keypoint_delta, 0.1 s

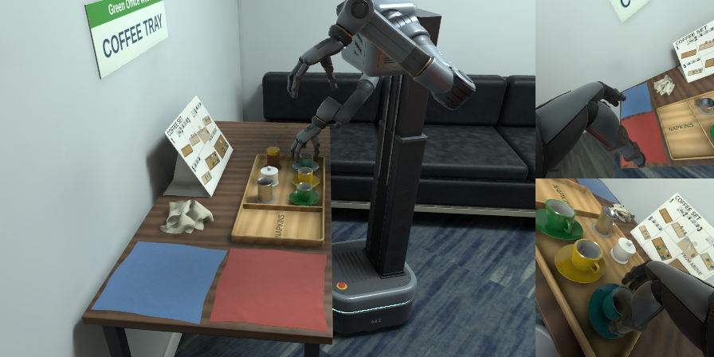R 145 803 1616, 0 100 -1, -95 0 -32, 74, tips 16 1 124, 28 92 125, 6 92 125, -13 40 67. L 116 357 1133, 0 100 0, 98 0 20, 96, tips 17 13 122, 29 -106 123, 6 -107 125, -18 -107 121. Base. Camera 868, -1 49 87, 100 2 0

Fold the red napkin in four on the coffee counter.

R499473500496499499505499502t500500500i500499500m500500500r500500500 L500500500 B500500500
